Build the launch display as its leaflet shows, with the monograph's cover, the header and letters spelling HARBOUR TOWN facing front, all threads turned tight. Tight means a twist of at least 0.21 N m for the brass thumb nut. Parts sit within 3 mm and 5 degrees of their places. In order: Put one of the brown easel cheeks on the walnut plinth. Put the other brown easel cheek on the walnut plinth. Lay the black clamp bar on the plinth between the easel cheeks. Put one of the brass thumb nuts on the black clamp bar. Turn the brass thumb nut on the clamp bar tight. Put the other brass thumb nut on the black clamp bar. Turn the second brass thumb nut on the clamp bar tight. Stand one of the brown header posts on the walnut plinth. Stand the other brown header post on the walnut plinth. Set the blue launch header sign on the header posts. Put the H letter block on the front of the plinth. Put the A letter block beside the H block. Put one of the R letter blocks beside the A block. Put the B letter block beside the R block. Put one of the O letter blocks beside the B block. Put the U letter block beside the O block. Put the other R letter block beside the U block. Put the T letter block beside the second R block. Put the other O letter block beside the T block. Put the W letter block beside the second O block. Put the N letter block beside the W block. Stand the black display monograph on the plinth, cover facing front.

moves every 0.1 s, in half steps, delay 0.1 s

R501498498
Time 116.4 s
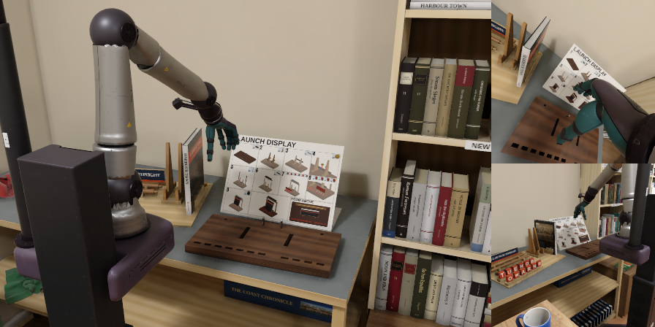C521 R481627606500600500537500593096t515488623i521606624m504606625r487607622l472604602e433527518

B501504500
B502516500
B504531500
B507545500
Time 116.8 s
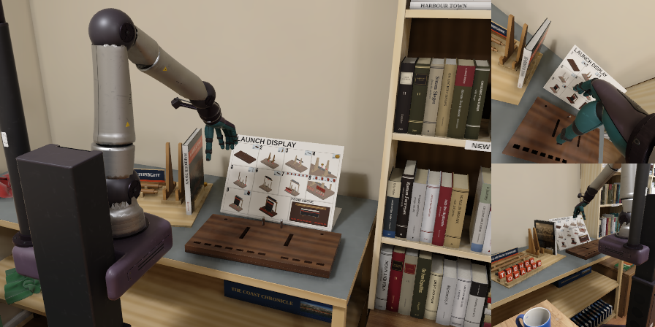C521 R479627607499600500537500593096t515488623i521606624m504606625r487607622l472604602e431527519

R490500502 B508553500
B508557500
B508555500
B507548501
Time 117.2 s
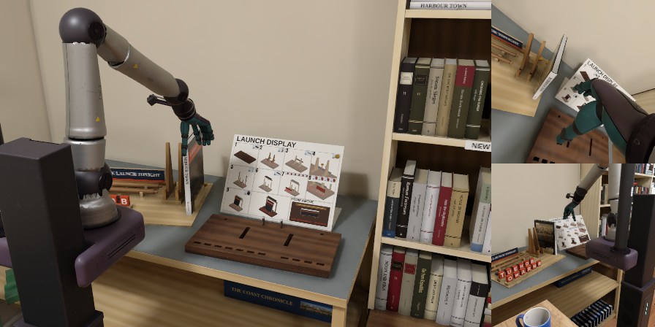C521 R457627620500600500537500593096t515488623i521606624m504606625r487607622l472604602e412527530

B506536501
B504522500
hold
hold
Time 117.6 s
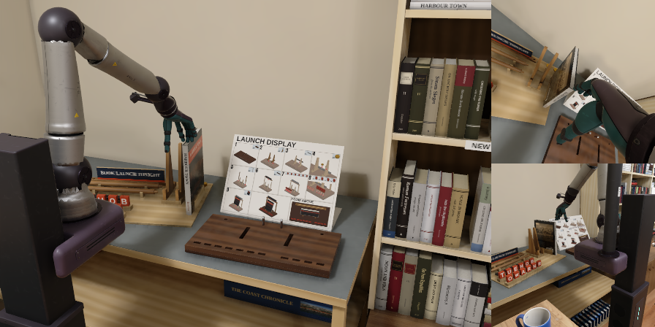C521 R445627627500600500537500593096t515488623i521606624m504606625r487607622l472604602e398527538

hold
hold
hold
hold
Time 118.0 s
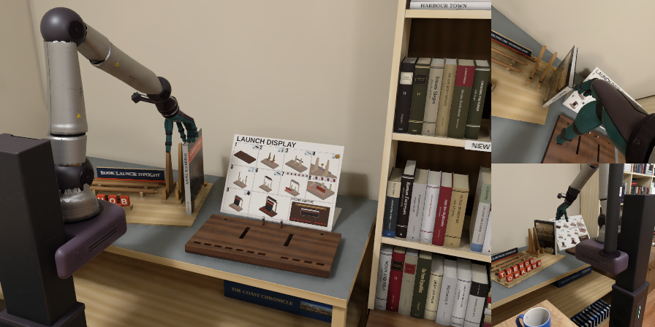C521 R446627626500600500537500593096t515488623i521606624m504606625r487607622l472604602e398527538

hold
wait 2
Ri499500500m500490500r500497501
Ri497500500m500466493r500476499l501488505
Ri495500500m501445471r501442481l505457504
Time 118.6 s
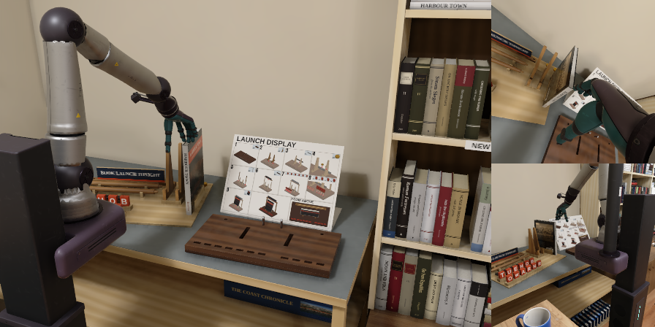C521 R446627627500600500537500593096t515488623i521606624m504604625r487606622l472604602e398527538

Ri495500500m502451457r502440455l507437481
Rm502473461r502462451l505450456
Rm501492479r501489467l503477458
Rm501498493r501499488
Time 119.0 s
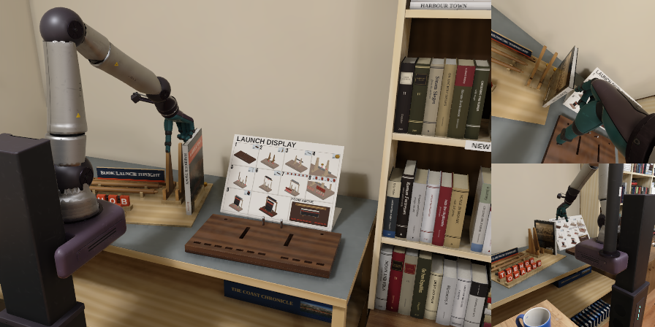C521 R446627627500600500537500593072t515488623i516605624m506545585r489541582l478541586e398527538

Rm500499495l500501491
Rr501500498l500501496
R500498500t500506502i500488502m500500497r500500496l500501497
R497496505t500512502i500483502
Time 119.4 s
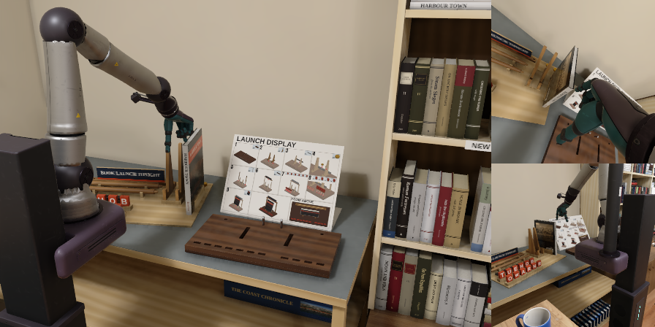C521 R446627627500600500537500593072t515488623i515605624m506543575r490540570l478538561e398527538

R496494513t500511501i500484501
R492492521t500511500i500489500
R488492534500498500500t500509500i500489500
R482494560499496497500t500510500i500489500
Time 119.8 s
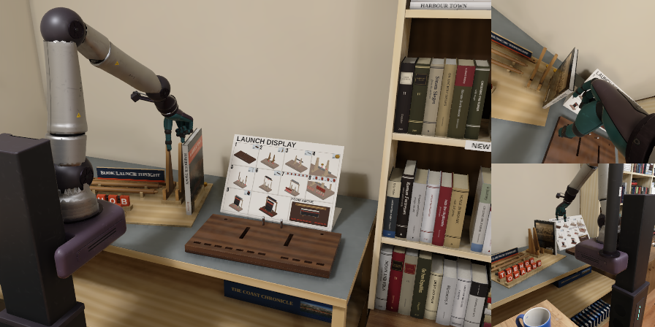C521 R445626629500600500537500593050t515500625i515587626m506543574r490540566l478539560e398527539

R475498585500492496500t500511500i500489500
R469504607501488494500t500509500i500495500
R464506616501486494500t500509500i500495500
R458506620500486491500t500509500
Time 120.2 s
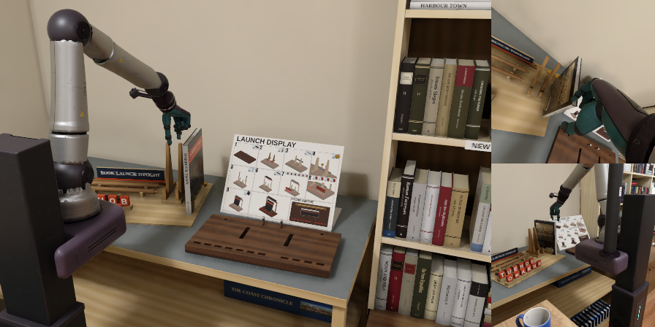C521 R441626641502600499533500594031t515513625i515574626m506543574r490540566l478539560e399528548

R456506619498486490500t500508499i501487498m500500499r500501499l500500499
R452508619499484488500t500504500i500499500m499500500l501500500
R454514618499484488500t501510498i501491498m500500499l500500499
R457522617499484488500t499500500i499506501m500500501l501500500
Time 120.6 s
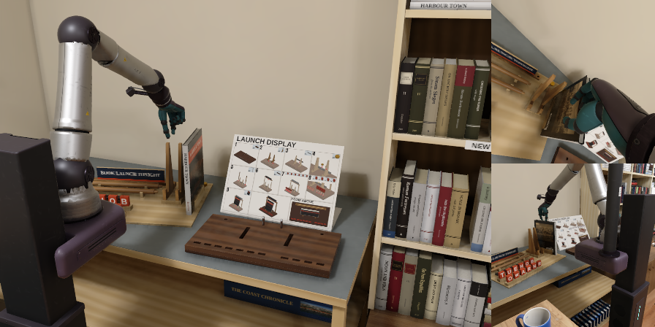C521 R434627662507600498525500597018t515522624i516566625m506543574r490540566l479539559e398534563

R462534611499484488500t499498500r500500501
R468546598499486488500l500500501
R476556577498488490500t500498500
R486558549
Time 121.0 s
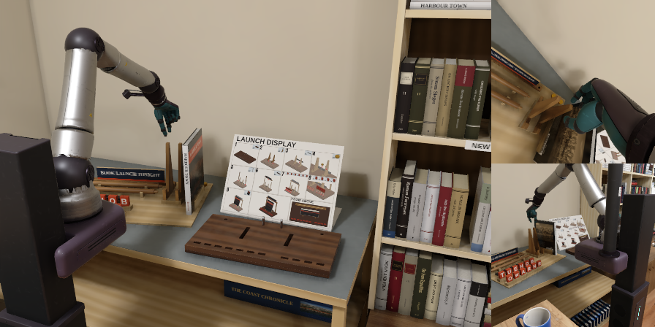C521 R428632681514599498516500599020t515522624i515571626m506543575r490540566l479539559e396542578

R493552523
R497534505
hold
hold
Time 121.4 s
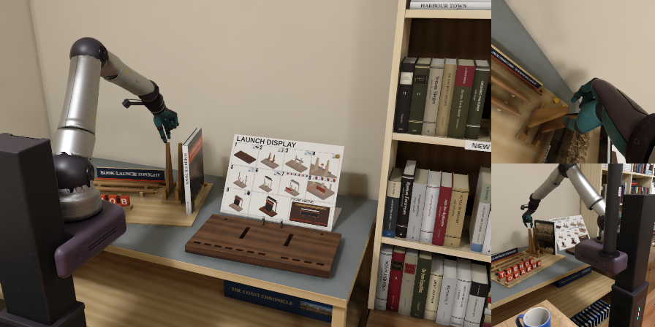C521 R426641688517599497513501599021t515522624i515572626m506543575r490541566l479539560e395548586

hold
hold
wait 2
R504498495
hold
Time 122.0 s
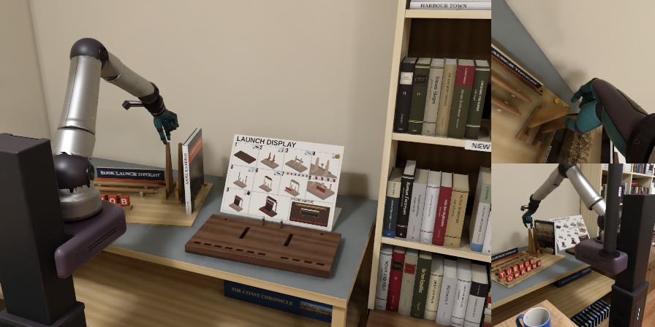C521 R426642688517599497513500599021t515522624i515572626m506543575r490541566l479539560e395549586

R504496495
hold
hold
hold
R502518496t500505500i500493499
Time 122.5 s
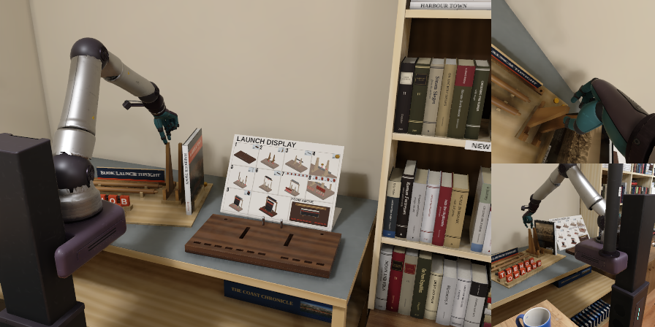C521 R426642688517599497513500599021t515522624i515572626m506543575r490541566l479539560e395548586

R502536496501500498500
R500546496i500494500
R499538497t500504500i500496500
R501524498i500496500
